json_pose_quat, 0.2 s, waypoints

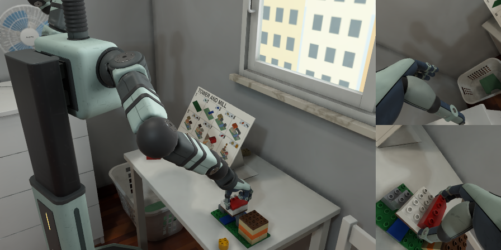R 253 -479 79, 0 -1 -100, 96 -28 0, 60, tips 12 4 104, 20 76 105, 5 76 105, -9 36 47. L 277 387 466, 0 0 -100, -100 0 0, 81, tips 13 10 103, 18 -89 104, 3 -90 105, -11 -90 102. Base. Camera -512 -960 792, 67 60 -43, 67 -75 -1
{"right": {"position": [0.253, -0.479, 0.079], "rotation": [0.004, 0.799, 0.602, -0.001], "gripper": 0.060, "thumb": [0.012, 0.004, 0.104], "index": [0.020, 0.076, 0.105], "middle": [0.005, 0.076, 0.105], "ring": [-0.009, 0.036, 0.047]}, "left": {"position": [0.277, 0.387, 0.466], "rotation": [0.001, 0.707, -0.707, 0.000], "gripper": 0.081, "thumb": [0.013, 0.010, 0.103], "index": [0.018, -0.089, 0.104], "middle": [0.003, -0.090, 0.105], "ring": [-0.011, -0.090, 0.102]}, "base": [0.000, 0.000, 0.000]}

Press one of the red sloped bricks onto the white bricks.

{"right": {"position": [0.252, -0.479, 0.080], "rotation": [0.002, 0.799, 0.601, -0.002], "thumb": [0.012, 0.003, 0.104], "index": [0.019, 0.077, 0.105], "middle": [0.005, 0.077, 0.105], "ring": [-0.009, 0.036, 0.048]}, "left": {"position": [0.277, 0.387, 0.467]}}
